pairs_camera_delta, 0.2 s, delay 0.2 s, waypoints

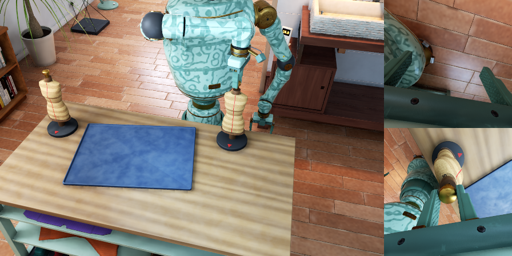R 167 -169 1322, 0 76 65, -45 58 -68, 27. L 411 17 2137, 0 76 65, 98 14 -16, 110. Base. Camera 1862, 0 -76 -65

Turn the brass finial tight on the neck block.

R: position x=+1 y=+0 z=-1 rotation rx=+0.1 ry=+41.4 rz=+35.4 grip=-3 | L: position x=+0 y=+0 z=+0 | base forward=+0 left=+0 turn_left=+0.0
